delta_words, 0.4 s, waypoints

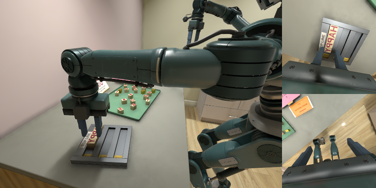R 335 61 919, 0 100 0, 64 0 77, 110. L -139 280 311, 0 100 0, 100 0 -2, 33. Base. Camera 338, 1 43 90, 100 -3 0

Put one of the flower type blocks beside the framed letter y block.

R right 0 L right 33 up 22 away 132 ccw 13 close 3 B500500500
